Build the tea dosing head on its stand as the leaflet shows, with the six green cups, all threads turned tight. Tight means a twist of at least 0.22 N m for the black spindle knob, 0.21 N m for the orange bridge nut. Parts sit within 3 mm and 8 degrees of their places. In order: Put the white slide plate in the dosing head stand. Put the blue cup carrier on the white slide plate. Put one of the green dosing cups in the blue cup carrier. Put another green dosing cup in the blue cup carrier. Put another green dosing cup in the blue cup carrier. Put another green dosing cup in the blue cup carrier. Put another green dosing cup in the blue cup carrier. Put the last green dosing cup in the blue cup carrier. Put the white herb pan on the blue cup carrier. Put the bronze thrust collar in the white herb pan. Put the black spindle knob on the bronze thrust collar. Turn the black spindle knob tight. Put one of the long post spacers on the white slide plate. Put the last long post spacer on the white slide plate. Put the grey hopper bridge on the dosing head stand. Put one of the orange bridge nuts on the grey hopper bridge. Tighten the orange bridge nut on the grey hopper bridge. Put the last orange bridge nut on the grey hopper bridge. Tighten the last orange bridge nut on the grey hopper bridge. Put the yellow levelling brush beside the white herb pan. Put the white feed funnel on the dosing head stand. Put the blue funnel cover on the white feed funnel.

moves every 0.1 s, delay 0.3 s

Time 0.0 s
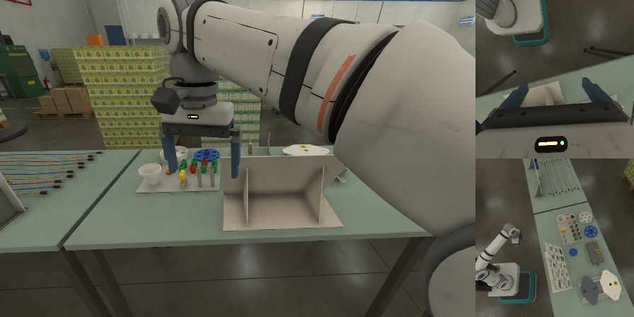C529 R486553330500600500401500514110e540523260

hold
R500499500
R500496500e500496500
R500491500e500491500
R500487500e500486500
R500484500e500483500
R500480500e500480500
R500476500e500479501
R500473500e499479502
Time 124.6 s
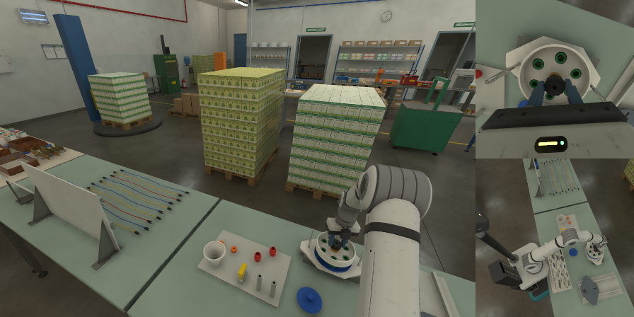C529 R604681391500600500599500483041e576562327

R500500499500499500510
R500500499500499500507
hold
hold
R500500500500496500500
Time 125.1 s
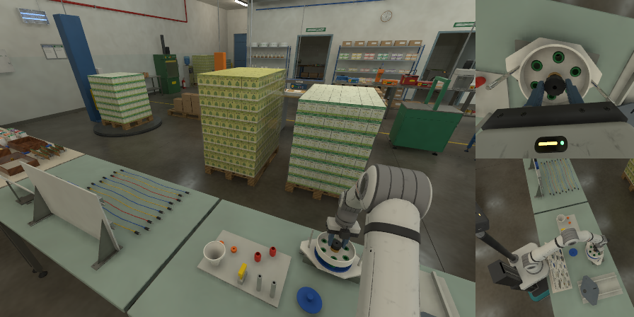C529 R604681391500600500598500482047e576562327

R500500500500477500500
R500499500500457500500
R500499500500447500500
R500500500500445500500
R500500500500445500500
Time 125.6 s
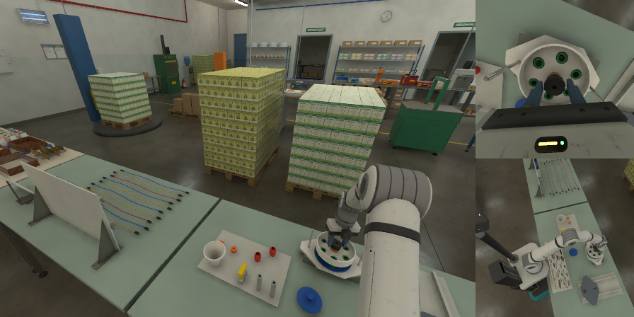C529 R604681391500600500600500505048e576562327

R500500500500446500500
R500499500500446500500
R500500500500445500500
R500500500500445500500
R500500500500445500500
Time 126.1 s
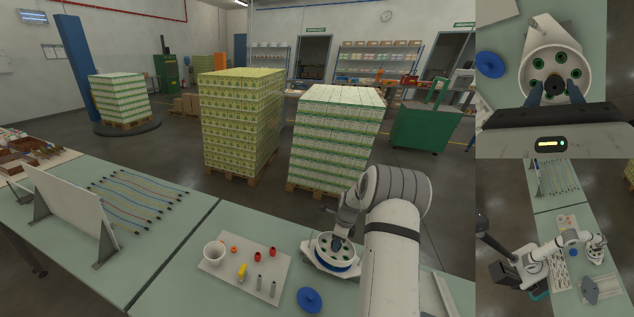C529 R604681391500600500548500588048e576562327

R500499500500445500500
R500499499500445500500
R500500499500446500500
R500500500500446500500
R500500500500445500500
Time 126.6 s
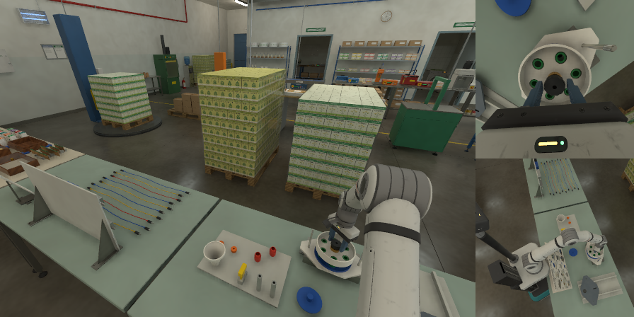C529 R604681391500600500449500586048e576561327

R500500500500445500500
R500500500500445500500
R500500500500445499500
R500500500500445499500
R500499500500446500500
